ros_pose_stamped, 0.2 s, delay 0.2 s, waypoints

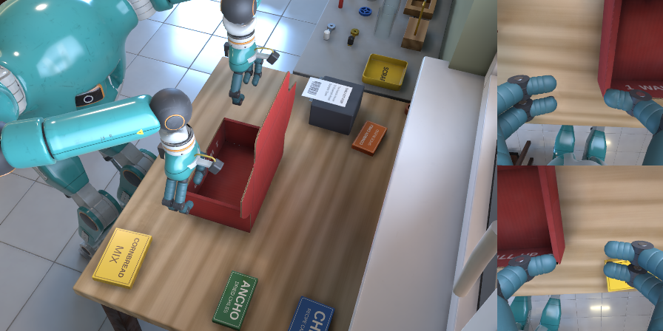R 581 -174 143, 7 1 -100, 20 -98 1, 45, tips 0 -32 130, 12 30 130, -12 30 131. L 512 138 143, 6 2 -100, 19 -98 -1, 44, tips 0 31 129, 12 -30 131, -12 -30 131. Base. Camera 1011 -631 1000, -34 53 -78, 84 54 0
right_pose: {position: {x: 0.5813, y: -0.1739, z: 0.1427}, orientation: {x: -0.994, y: -0.101, z: -0.037, w: 0.001}}
right_gripper: {position: 0.0447}
right_thumb: {thumb_x: 0.0000, thumb_y: -0.0316, thumb_z: 0.1300}
right_index: {index_x: 0.0115, index_y: 0.0301, index_z: 0.1305}
right_middle: {middle_x: -0.0115, middle_y: 0.0302, middle_z: 0.1310}
left_pose: {position: {x: 0.5116, y: 0.1376, z: 0.1431}, orientation: {x: -0.995, y: -0.097, z: -0.032, w: 0.007}}
left_gripper: {position: 0.0441}
left_thumb: {thumb_x: 0.0000, thumb_y: 0.0314, thumb_z: 0.1294}
left_index: {index_x: 0.0115, index_y: -0.0296, index_z: 0.1309}
left_middle: {middle_x: -0.0115, middle_y: -0.0299, middle_z: 0.1308}
base: {forward: 0.0000, left: 0.0000, turn_left: 0.000}

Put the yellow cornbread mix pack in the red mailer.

right_pose: {position: {x: 0.5787, y: -0.1788, z: 0.1476}, orientation: {x: -0.995, y: -0.097, z: -0.004, w: -0.002}}
right_gripper: {position: 0.0448}
right_thumb: {thumb_x: 0.0000, thumb_y: -0.0311, thumb_z: 0.1295}
right_index: {index_x: 0.0115, index_y: 0.0302, index_z: 0.1304}
right_middle: {middle_x: -0.0115, middle_y: 0.0303, middle_z: 0.1309}
left_pose: {position: {x: 0.5078, y: 0.1408, z: 0.1478}, orientation: {x: -0.995, y: -0.099, z: -0.002, w: -0.001}}
left_gripper: {position: 0.0443}
left_thumb: {thumb_x: 0.0000, thumb_y: 0.0312, thumb_z: 0.1301}
left_index: {index_x: 0.0115, index_y: -0.0290, index_z: 0.1309}
left_middle: {middle_x: -0.0115, middle_y: -0.0295, middle_z: 0.1307}
base: {forward: 0.0001, left: 0.0000, turn_left: 0.000}
